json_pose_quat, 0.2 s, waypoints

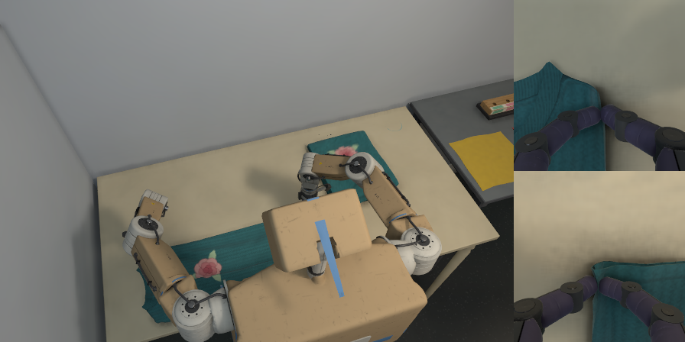R 464 -183 26, -2 0 -100, -100 0 2, 0, tips 0 -9 144, 0 7 143. L 470 443 27, -2 27 -96, 100 -1 -2, 0, tips 0 9 144, 0 -6 143. Base. Camera -306 209 1409, 59 -15 -80, -28 -96 -3
{"right": {"position": [0.464, -0.183, 0.026], "rotation": [0.009, 0.706, -0.708, -0.006], "gripper": 0.000, "thumb": [0.000, -0.009, 0.144], "index": [0.000, 0.007, 0.143]}, "left": {"position": [0.470, 0.443, 0.027], "rotation": [0.101, -0.704, -0.697, -0.089], "gripper": 0.000, "thumb": [0.000, 0.009, 0.144], "index": [0.000, -0.006, 0.143]}, "base": [0.000, 0.000, 0.000]}

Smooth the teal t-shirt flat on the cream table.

{"right": {"position": [0.468, -0.183, 0.024], "rotation": [0.006, 0.706, -0.708, -0.002], "thumb": [0.000, 0.015, 0.130], "index": [0.000, -0.026, 0.121]}, "left": {"position": [0.477, 0.444, 0.025], "rotation": [0.099, -0.701, -0.700, -0.091], "thumb": [0.000, -0.015, 0.130], "index": [0.000, 0.026, 0.121]}}
